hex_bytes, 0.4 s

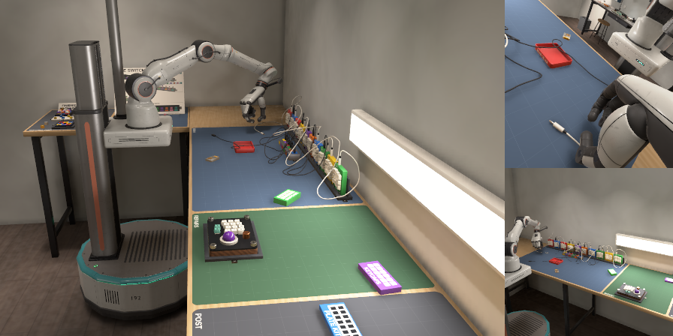R 22 608 2324, 12 98 -16, -80 0 -60, 10, tips 24 44 155, 25 89 157, 9 62 105, -14 57 94, -30 55 85. Base. Camera 659, 0 35 94, 100 -1 0

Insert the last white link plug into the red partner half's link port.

9BA7C09B57E67FE905EFD7FF80D8018027F2801800800800800800800800800800800800800
